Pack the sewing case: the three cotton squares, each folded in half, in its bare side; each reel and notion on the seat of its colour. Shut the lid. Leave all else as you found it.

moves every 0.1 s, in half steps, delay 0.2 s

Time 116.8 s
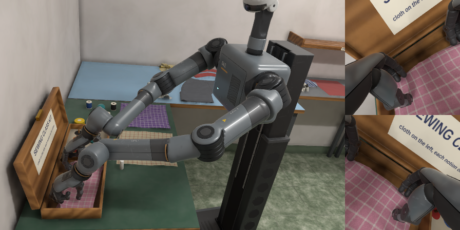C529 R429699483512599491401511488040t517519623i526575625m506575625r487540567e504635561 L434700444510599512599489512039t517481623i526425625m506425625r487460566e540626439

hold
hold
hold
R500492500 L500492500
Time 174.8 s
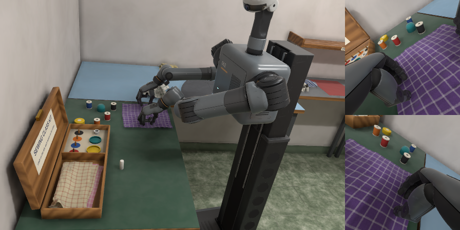C529 R483701635499599486401498489026t516525624i525568625m506568625r487540567e595641641 L492703589496599513599503511024t517473624i525433624m506433625r487459567e533631498

R497502500
R498504499
R498506499
R500504500
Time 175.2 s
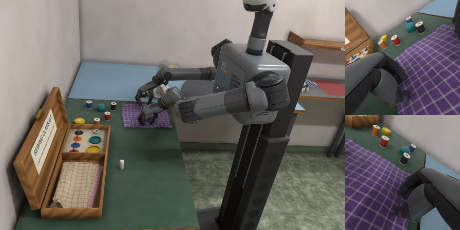C529 R482701635500599486401498489026t516525624i525568625m506568625r487540567e594641641 L492703589496599513599503511023t517473624i525433624m506433625r487459567e533631498

hold
hold
R500502500 L500500500
R500504500 L500502500
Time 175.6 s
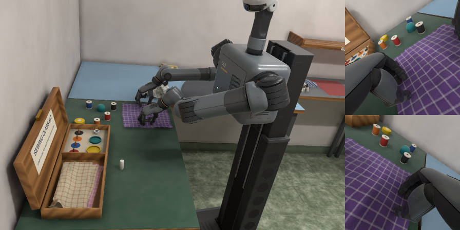C529 R482702635500599486401498489026t516525624i525568625m506568625r487540567e594642641 L492703589496599513599503511023t517473624i525433624m506434625r487459567e533631498

R500506500 L500506500
R500506500 L500508500
R500506500
R500508500
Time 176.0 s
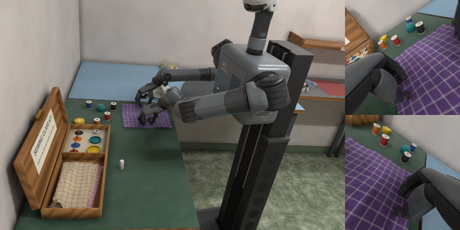C529 R482703635499599486401498489026t516525624i525568625m506568625r487540567e594642641 L492703589496599514599503511023t517473623i525433624m506433625r487459567e533632499

R500508500500500500500
Lm500499500
Rt500501500m500501501
L500506500
Lt501501500
Rt501501500m500502501
L498508499
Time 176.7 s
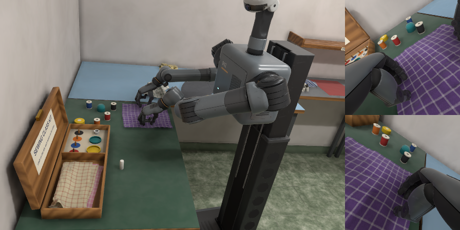C529 R482703635499599486401497489026t517525624i525568625m506567624r487540567e594642640 L492703589496599514599503511023t517473623i525433624m506433624r487459567e533632499

hold
Lm500500501
Rm500502501 Lt500501501
Rt501502500
Lt500501501
Rm500503501
L499508502
R500508500 L499508502500498497500
L499508502501498496500t500502500
Rt501501499 L500506500
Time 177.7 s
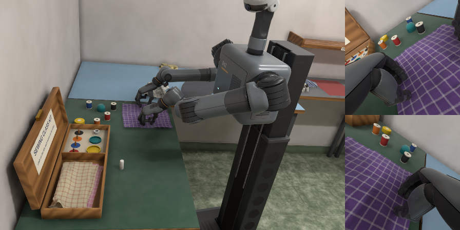C529 R482703635499599486401497489026t517526624i525568625m506568624r487540567e594642640 L492703589496599513599502511023t517473624i525433624m506433625r487459567e533632499

R502508501
R506508499 L504508501
R510506500 L509508502t500499500
R512506501t499499501 L512508501
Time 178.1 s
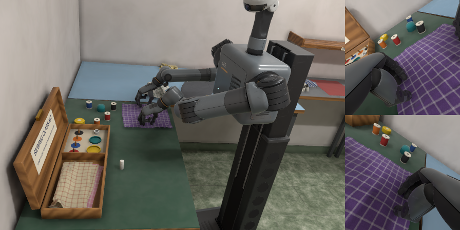C529 R482703635498599486401497489025t518527623i525568625m506569624r487540567e595642640 L492703589497599514599502512024t517474624i525433624m506433625r487459567e533632499

R514508501 L513508502m500501500
R514508501m500499501 L513508502
R514510501m500496501 L514508501m500504500
R516510502m500494500 L516506502m500505500
